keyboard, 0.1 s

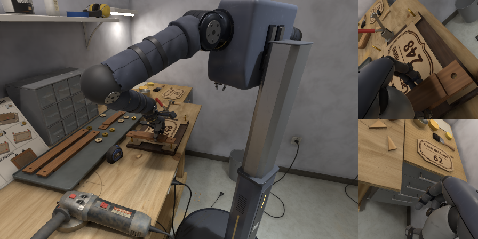R 309 423 1370, 0 100 0, -79 0 61, 18, tips 15 24 125, 15 69 126, 6 44 74, -9 40 66, -21 39 60. L -82 500 817, -6 100 1, -27 -1 -96, 38, tips 15 -20 124, 23 -74 125, 6 -73 125, -10 -43 56, -22 -42 51. Base. Camera 586, 2 45 90, 100 -4 0

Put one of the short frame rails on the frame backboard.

L> f1 e1 x15
